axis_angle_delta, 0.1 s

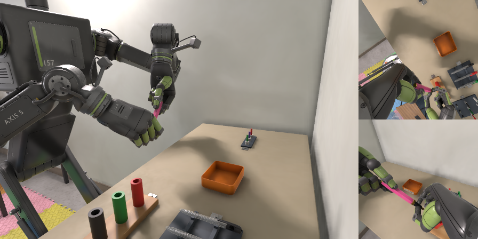R 480 -54 905, -8 55 -83, 99 14 -1, 0, tips 17 35 106, 19 55 108, 7 45 63, -10 43 56, -22 41 51. L 467 14 968, 11 -81 -58, 7 -57 82, 1, tips 16 -35 124, 16 -58 125, 7 -45 63, -10 -43 56, -22 -42 51. Base. Camera 786 -435 1087, -47 84 -27, 88 48 -4

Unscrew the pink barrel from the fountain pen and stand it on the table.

right position: 0.0 0.0 0.0; rotation: -0.91 -0.40 -0.07 0.1; gripper: 0.4; thumb: 0.0 -0.4 0.1; index: -0.1 0.4 0.0; middle: 0.0 0.0 0.0; ring: 0.0 -0.1 0.0; little: 0.0 0.0 0.0
left position: 0.0 -0.1 0.0; rotation: -0.98 0.20 -0.02 0.1; gripper: 0.0; thumb: 0.5 -2.3 -0.9; index: 0.5 2.3 -1.1; ring: 0.0 0.1 0.0; little: 0.0 0.0 0.0
base: 0.0 0.0 0.0
